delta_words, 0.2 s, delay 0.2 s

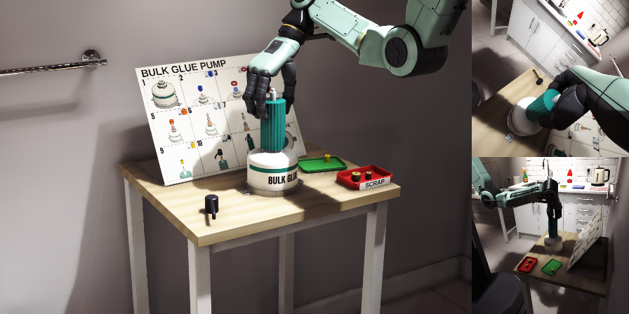R 81 413 1467, 0 100 0, -80 0 -60, 53, tips 20 19 149, 31 92 150, 8 91 150, -13 49 80. Camera 607, 0 34 94, 100 1 0

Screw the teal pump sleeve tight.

R right 1 near 1 cw 9 close 17t501512498i499493498m500494498r500500496
